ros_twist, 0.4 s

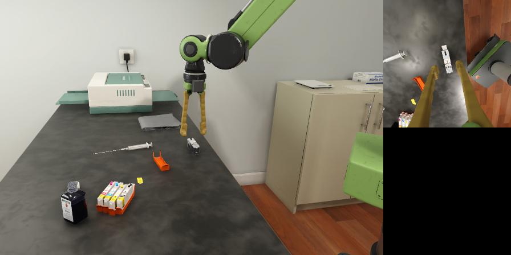R 174 -634 72, -1 0 -100, -74 67 1, 47. Camera 923 -178 383, -80 -50 -33, -53 85 3

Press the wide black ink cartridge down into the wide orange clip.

twist: {linear: {x: -0.001, y: 0.001, z: -0.056}, angular: {x: 0.02, y: -0.02, z: 0.00}}
gripper: {position: 0.038}
